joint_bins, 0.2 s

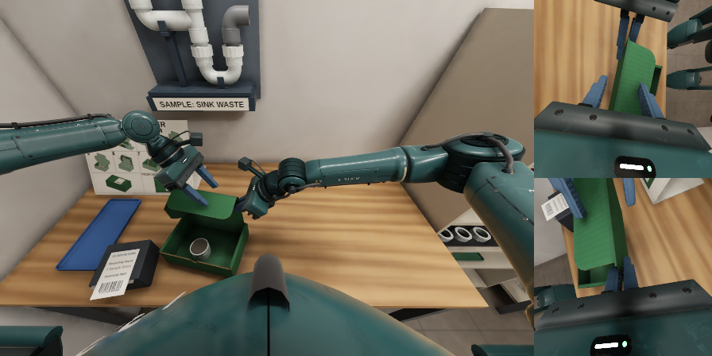R joints 84 24 -104 106 -106 33 8, 412 88 164, 12 68 -73, 98 -17 1, 5. L joints 94 57 -101 107 116 -65 121, 420 161 218, -11 -49 -86, -98 20 1, 54. Torso joints 433. Base. Head 0 45. Camera 109 0 584, 71 0 -71, 1 -100 0

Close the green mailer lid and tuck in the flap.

128 128 128 128 128 128 128 0 129 129 129 129 129 127 129 126 128 128 128 128 128 128
